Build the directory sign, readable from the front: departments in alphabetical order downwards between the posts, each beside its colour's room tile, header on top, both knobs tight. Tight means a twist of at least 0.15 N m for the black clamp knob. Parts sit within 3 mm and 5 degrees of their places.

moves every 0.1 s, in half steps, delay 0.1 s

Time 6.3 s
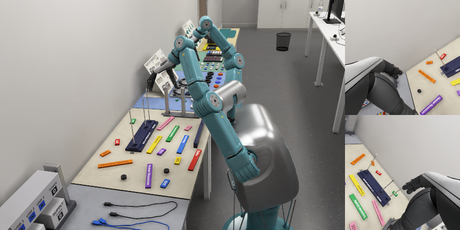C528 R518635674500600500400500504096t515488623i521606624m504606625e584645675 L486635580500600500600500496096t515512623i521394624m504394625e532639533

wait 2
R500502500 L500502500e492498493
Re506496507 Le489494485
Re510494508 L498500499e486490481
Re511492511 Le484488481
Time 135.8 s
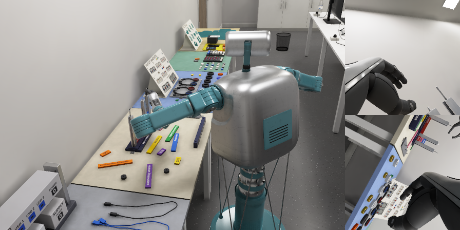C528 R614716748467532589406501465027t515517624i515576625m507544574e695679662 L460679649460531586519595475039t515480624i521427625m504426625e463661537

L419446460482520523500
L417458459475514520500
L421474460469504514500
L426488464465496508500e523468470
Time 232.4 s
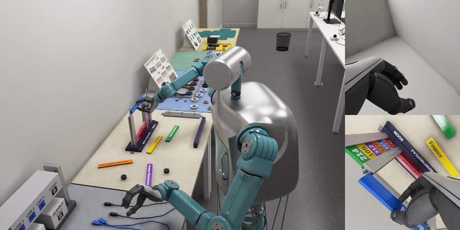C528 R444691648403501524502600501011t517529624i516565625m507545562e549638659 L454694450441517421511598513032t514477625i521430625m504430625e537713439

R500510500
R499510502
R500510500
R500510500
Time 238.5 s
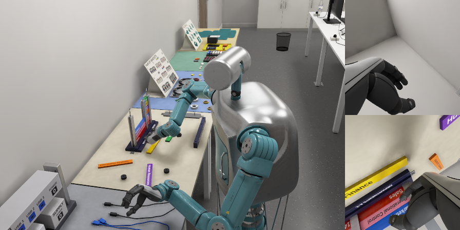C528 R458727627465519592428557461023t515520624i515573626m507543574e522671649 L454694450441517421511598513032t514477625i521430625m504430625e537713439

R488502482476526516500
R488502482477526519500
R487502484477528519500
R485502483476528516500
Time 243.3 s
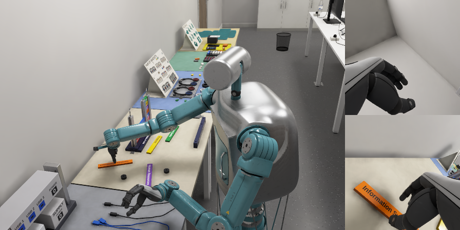C528 R412739589500600502483499599023t515520624i515573626m507543574e486685586 L454694450441517421511598513032t514477625i521430625m504430625e537713439

R500534500
R500526500
R500514500
hold
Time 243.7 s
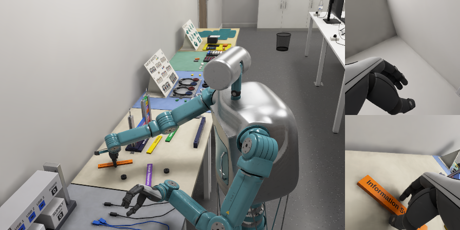C528 R412746589500600501484499599023t515520624i515573626m507543574e486686583 L454694450441517421511598513032t514477625i521430625m504430625e537713439

hold
Rt500503500i500496499
Rt500505500i500494500
hold
R499502502t500505500i500496500
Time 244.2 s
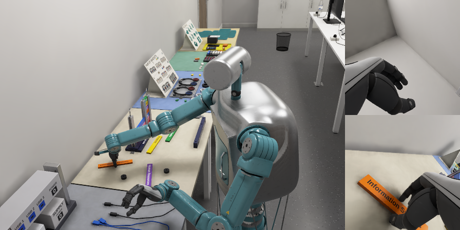C528 R412746589499600501484499599018t515523624i515569626m507543574e486686583 L454694450441517421511598513032t514477625i521430625m504430625e537713439

Rt500504500i500494500
Rt500504500i500494500
R500502500t500504500i500499500
Rt501506499i501493498m500500499
Rt501514496i502486495m500500497
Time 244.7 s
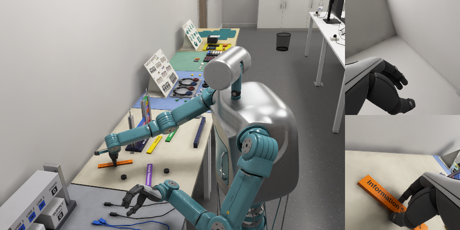C528 R412746589499600501484499599013t515526625i515566626m507543574e486685583 L454694450441517421511598513032t514477625i521430625m504430625e537713439

Rt502520494i503480493
R500500500m500500497
R500488500t502520494i503481494m500500497
R500472500m500500497
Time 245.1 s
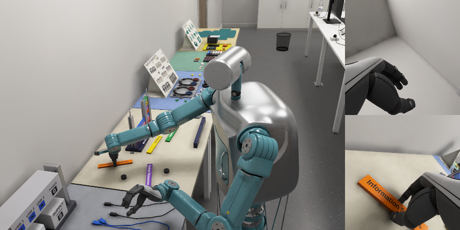C528 R412746589500600501484499599011t515527624i515564625m507543571e486685583 L454694450441517421511598513032t514477625i521430625m504430625e537713439

R502452501502498501500m500500497e502502529
R507440503505496504500e506506539
R521432506512492509500m500500497e519522555
R538426508516488515500
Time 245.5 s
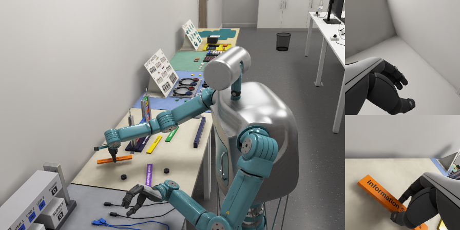C528 R413737589498600503482497598011t515527624i515564625m507543568e487686588 L454694450441517421511598513032t514477625i521430625m504430625e537713439

R541434510516488515500m500500497
R532452511513492511500
R522466509512494509500
R514468501510490508500m500501499e526538489
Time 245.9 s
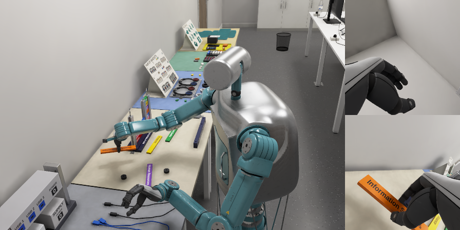C528 R420723591487598512476485596011t515527624i515564625m507543564e493692600 L454694450441517421511598513032t514477625i521430625m504430625e537713439

R520472508509492506500e543564457
R529472518510496506500e544558470
R542458530518492514500e548546504
R552442538522484520500e558546523
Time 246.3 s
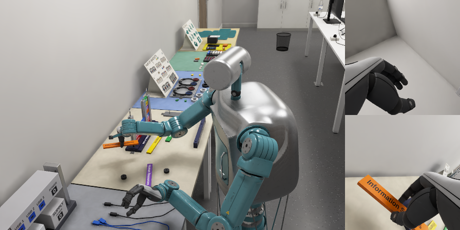C528 R424717594481596518472477593012t515527624i515564625m507544563e500701597 L454694450441517421511598513032t514477625i521430625m504430625e537713439

R558438544525482523500e568546529
R558444549525482523500e575544528
R558452555526482521500e581536540
R556458559525482523500
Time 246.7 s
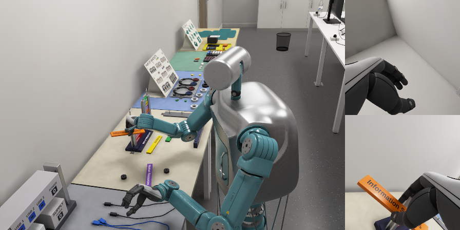C528 R435704603463588530466457583012t515527624i515564625m507544563e514711602 L454694450441517421511598513032t514477625i521430625m504430625e537713439

R554462560527482524500
R549468560525482523500
R547472561525484523500
R544476563525484523500
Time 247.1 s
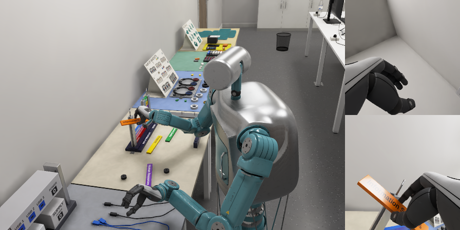C528 R446695616444573539464436568012t515527624i515564625m507544563e532713619 L454694450441517421511598513032t514477625i521430625m504430625e537713439

R539480560525482523500e607448588
R535484559525482523500e605438578
R529488557525482523500
R524492554525482523500
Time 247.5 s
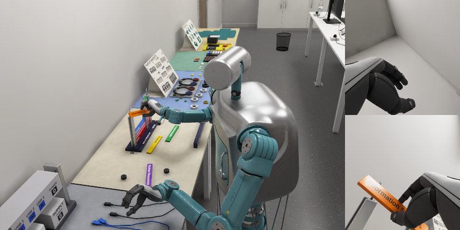C528 R454690630428554543469419550012t515527624i515564625m507544563e555703637 L454694450441517422511598513032t514477625i521430625m504430625e537713439

R519496550525482523500
R513498548525482523500e556466511
R505500543525482523500e536476508
R496502537525482523500e514484508
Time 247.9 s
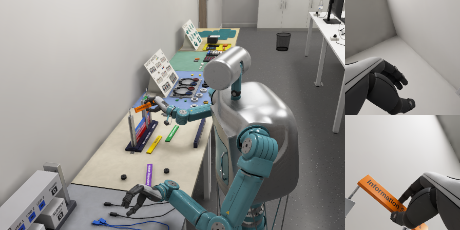C528 R457688640415533540478407530012t515527624i515564625m507544563e571693643 L454694450441517422511598513032t514477625i521430625m504430625e537713439

R488504530524482522500e492490510
R480504522524482522500e473490515
R471504512524482522500
R465504508522484521500
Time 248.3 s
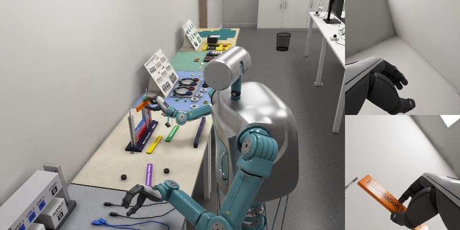C528 R454687647406512532491401510012t515527624i515564625m507544563e570690645 L454694450441517421511598513032t514477625i521430625m504430625e537713439

R463506507514490514500
R463508507
R467508506
R476506506
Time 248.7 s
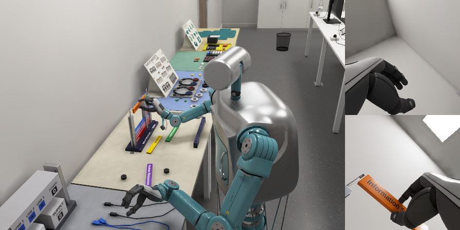C528 R447688648403499525501400499012t515527624i515564625m507544563e560691647 L454694450441517421511598513032t514477625i521430625m504430625e537713439

R488504504
hold
R500500500
hold
hold
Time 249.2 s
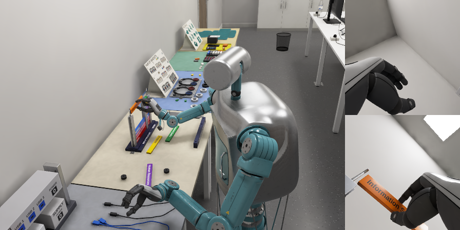C528 R443689649403499525501400500012t515527624i515564625m507544563e557692646 L454694450441517421511598513032t514477625i521430625m504430625e537713439

R500502500
R500506500500498500500
R500508500
R500506500
R501508498
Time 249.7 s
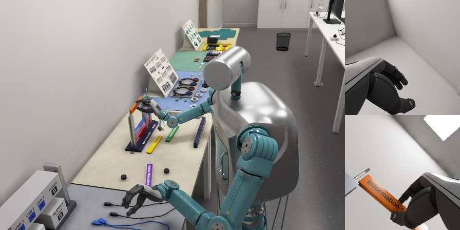C528 R443690649403499524501400500012t515527624i515564625m507544563e556692646 L454694450441517421511598513032t514477625i521430625m504430625e537713439

R501508498
R500510500
R500510500
R500510500
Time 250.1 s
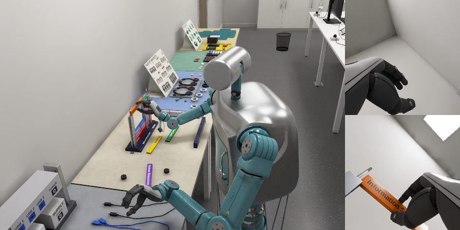C528 R443692649403499524501400500012t515527624i515564625m507544563e556692646 L454694450441517421511598513032t514477625i521430625m504430625e537713439

R500508500
hold
R500502500
hold
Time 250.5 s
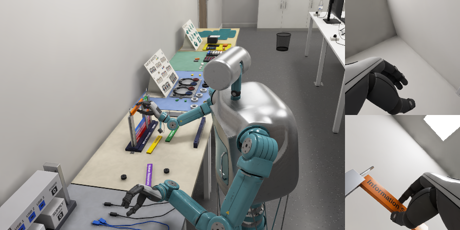C528 R443694649403499524501400500012t515527624i515564625m507544563e556693645 L454694450441517421511598513032t514477625i521430625m504430625e537713439

hold
R502514501
R502532501
R500548500t500520494m500501499
R498556499499500497500
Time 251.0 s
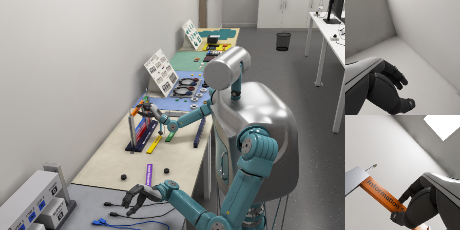C528 R444698649403499524501400500012t515527624i515564625m507544563e555694644 L454694450441517421511598513032t514477625i521430625m504430625e537713439

R498558499498500488500
R497554501495500481500
R497546501494500478500
R497534501495500481500t503519494
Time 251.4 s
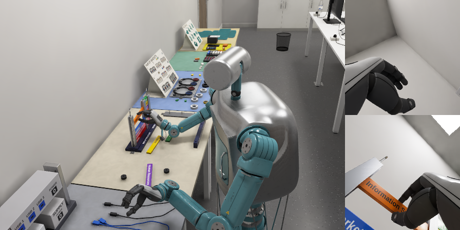C528 R443711649403508524492400502012t514527624i515564625m507545563e554698642 L454694450441517421511598513032t514477625i521430625m504430625e537713439

R496520500498500488500
hold
hold
hold
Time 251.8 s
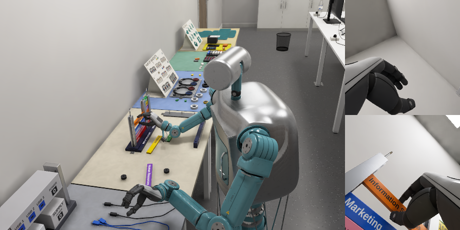C528 R443714649404515524486401504012t517527624i515564625m507545562e555697642 L454694450441517421511598513032t514477625i521430625m504430625e537713439

R497502501t499510497i501490497
R497504501t500499500i500499500
Ri500501500
Rt500499500i500502500
R503500499499500497500i500503500
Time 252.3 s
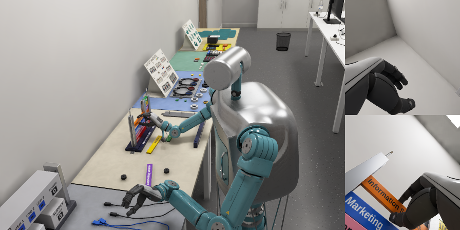C528 R443715649404515524485401504015t516524625i515564625m507545562e554697642 L454694450441517421511598513032t514477625i521430625m504430625e537713439

R508500497t500498500i500503500
R512502496499500497500t500498500i500503500
R516500498499500497500t501498500
R531494493i500502500m500500501
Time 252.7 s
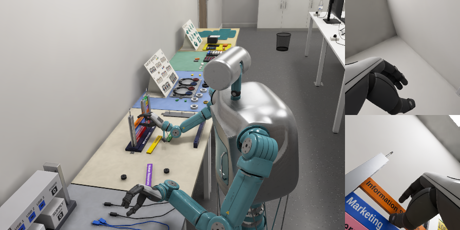C528 R444715648404517524484401504019t516522625i515568625m507545562e556697643 L454694450441517421511598513032t514477625i521430625m504430625e537713439

R547486489t500501500m500499505
R557482486t499502500m500499506
R553484486m499500506
R533490492t499501500m499500506
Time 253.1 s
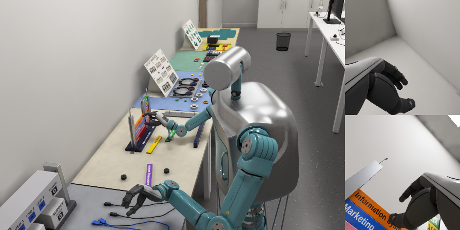C528 R453713646405518524482402505019t517523625i515569625m507544567e564693645 L454694450441517421511598513032t514477625i521430625m504430625e537713439

Rm500499505
Rt499500500m500499504
Rm500500502
R500500496501500498500t500497500i500503500
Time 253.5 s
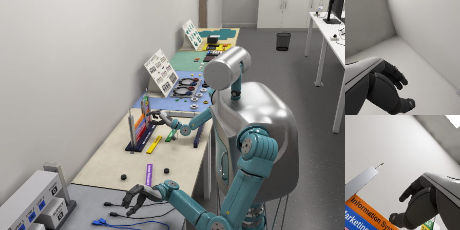C528 R458712645405518524483402505018t516523625i515570625m506543573e567691645 L454694450441517421511598513032t514477625i521430625m504430625e537713439

R495496481499498491500t500497500
R490494466498498482500t500497500i500503500
R485500447498496473500
R484508431495494468500
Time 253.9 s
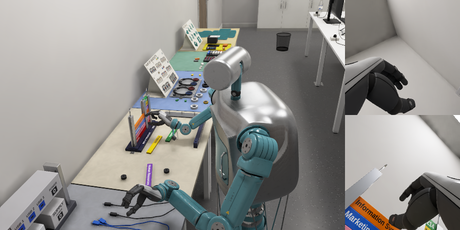C528 R457711641406524523476403505022t515521625i515573625m506544574e568689646 L454694450441517421511598513032t514477625i521430625m504430625e537713439

R484516425495494464500
R487520424495494464500
R490522423497494464500
R490524423497492464500
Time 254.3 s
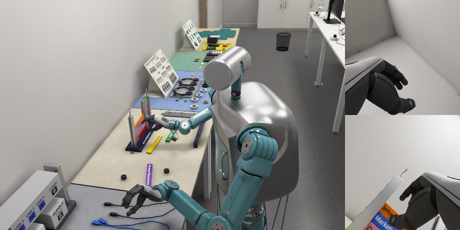C528 R454715626414548518453412507023t515520625i515574625m506544574e569691645 L454694450441517421511598513032t514477625i521430625m504430625e537713439

R491524424495492464500e452492513
R494526422496494462500e440492515
R498526424496494462500e437500507
R500528425496494462500e439510497
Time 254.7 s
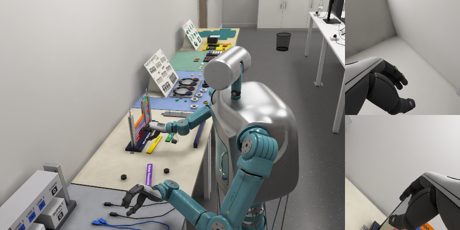C528 R452721609429569513431428506023t515520625i515574625m506544574e560691646 L454694450441517421511598513032t514477625i521430625m504430625e537713439

R502526425496494462500
R502526423496494462500
R505526422495494464500
R507524421495492464500
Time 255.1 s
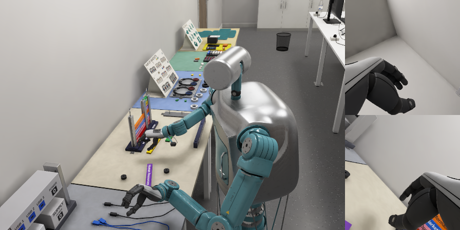C528 R454727593450586509414449505023t515520625i515574625m506544574e547696643 L454694450441517421511598513032t514477625i521430625m504430625e537713439

R509522422495492464500
R509522422495494464500e439534448
R511520423496494462500
R512518425495494464500
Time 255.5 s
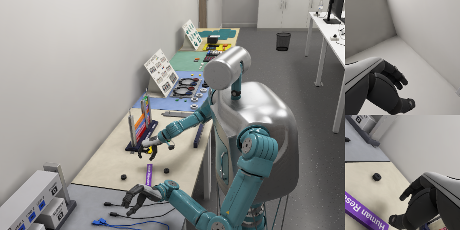C528 R456733576474597504403474502023t515520625i515574625m506544574e535704633 L454694450441517421511598513032t514477625i521430625m504430625e537713439

R511514433495494470500
R509510450496496477500
R507506472499498487500
hold
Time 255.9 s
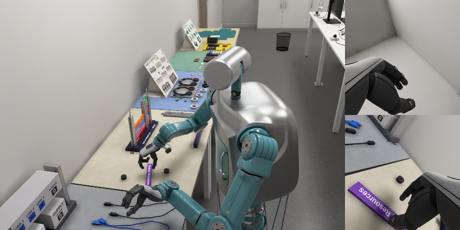C528 R460736562496600500400496498023t515520625i515574625m506544574e526709621 L454694450441518421511598513032t514477625i521430625m504430625e537713439

hold
hold
R498510499
R500522500498500499500
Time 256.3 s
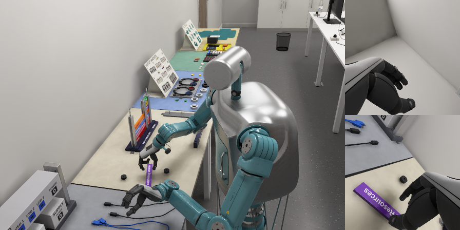C528 R460737561498600500400498498023t515520625i515574625m506544574e525710620 L454694450441517421511598513032t514477625i521430625m504430625e537713439

R500532500
R500536500
R500534500
R500526500
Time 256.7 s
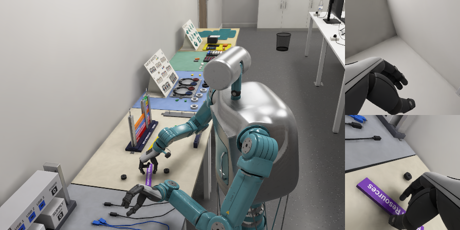C528 R460743561499600500400499498023t515520625i515574625m506544574e527711620 L454694450441517421511598513032t514477625i521430625m504430625e537713439

R500514500
hold
hold
Rt500506500i500495500
hold
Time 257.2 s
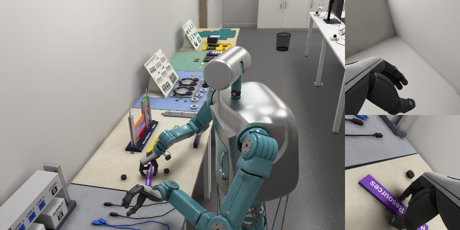C528 R460746561499600500400499498023t515520625i515573625m506544574e528711620 L454694450441517421511598513032t514477625i521430625m504430625e537713439

R500502500t500506500i500495500
Rt500506500i500495500
Ri500495500
Rt500506500i500495500
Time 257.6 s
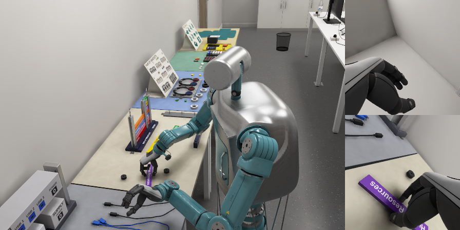C528 R460746561499600500400499498015t515526625i515567626m506544574e528711620 L454694450441517421511598513032t514477625i521430625m504430625e537713439

Rt500502499i500499499
Rt501509498i501492498m500500499
Rt501517495i502485495m500500497
Rt502522493i503481494
R500496500m500500497
R500488500m500500497
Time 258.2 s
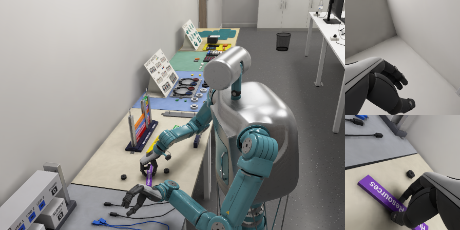C528 R460746561499600500400499498011t515528624i516565625m506544571e528711620 L454694450441517421511598513032t514477625i521430625m504430625e537713439

R498476499m500500497
R499468502t502519494i502481494m500500497
R500466500
R500470500m500500497
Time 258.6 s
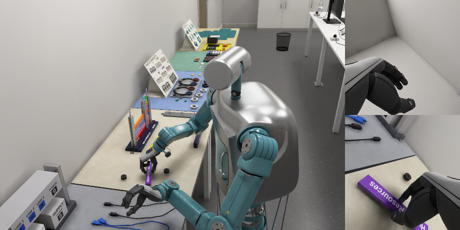C528 R460741561499600500400499498011t515528624i515565625m506544568e527711620 L454694450441517421511598513032t514477625i521430625m504430625e537713439

R500480500
Rm500500497
hold
hold
